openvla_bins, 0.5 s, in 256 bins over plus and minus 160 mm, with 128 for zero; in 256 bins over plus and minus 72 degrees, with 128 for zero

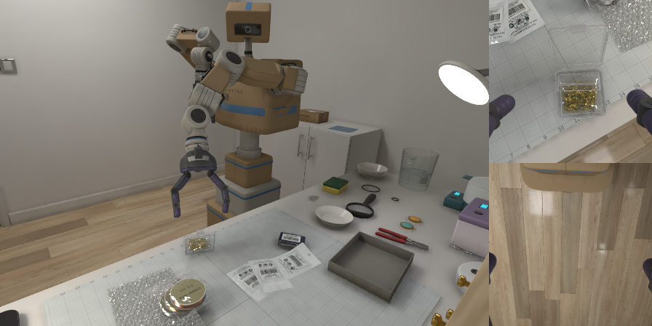R -171 -191 1150, -3 94 33, 64 27 -72, 126, tips 0 -74 146, 0 74 147. L -106 115 681, 11 96 -24, -97 5 -23, 100, tips 0 58 146, 0 -58 147. Camera 428, 3 -95 -32

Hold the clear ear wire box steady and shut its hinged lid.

128 128 128 128 128 128 244 128 133 128 128 123 128 124 165 131 128 126 128 175 128 121 128 128 135 128
